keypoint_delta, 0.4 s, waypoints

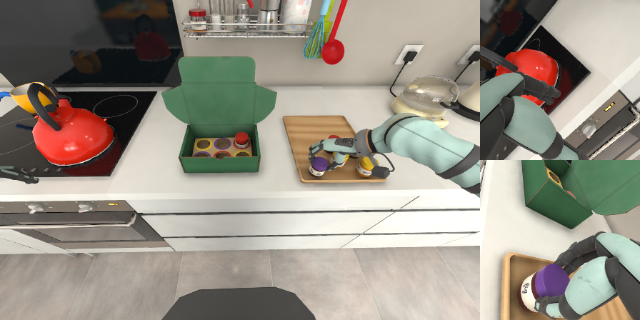R 238 401 336, -9 99 7, -79 -12 60, 36, tips 13 15 104, 18 63 105, 3 63 105. L -457 327 174, 0 100 0, 3 0 -100, 81, tips 13 10 103, 18 -89 104, 3 -89 105. Base. Head -2 42. Camera 1364, 0 76 66, 100 0 0

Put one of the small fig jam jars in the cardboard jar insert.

R497437501488499508511502491t501514497i500489498m501496499 L500500500 B500500500
